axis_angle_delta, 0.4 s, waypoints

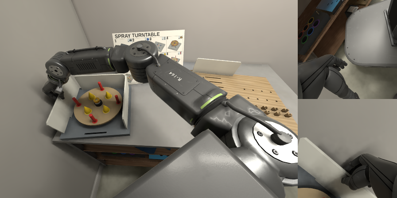R 618 123 955, 7 0 -100, 48 87 3, 0, tips 12 33 104, 20 45 105, 5 46 105, -9 36 47, -19 36 42. L 110 258 432, -30 35 -89, -57 68 46, 81, tips 13 10 103, 18 -89 104, 3 -90 105, -11 -90 102, -24 -88 86. Base. Head -32 52. Camera 117 -39 1377, 52 -33 -79, -53 -85 0

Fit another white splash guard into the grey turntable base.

right position: 0.3 -0.2 -0.3; rotation: 0.49 0.87 0.03 1.6; thumb: 0.6 3.5 -2.2; index: -0.5 -1.9 -1.1; middle: -0.1 -1.8 -1.2; ring: 0.0 0.0 0.0; little: 0.0 0.0 0.0
left position: 0.0 0.0 0.0; rotation: 0.83 -0.55 0.04 0.1
base: 0.0 0.0 0.0
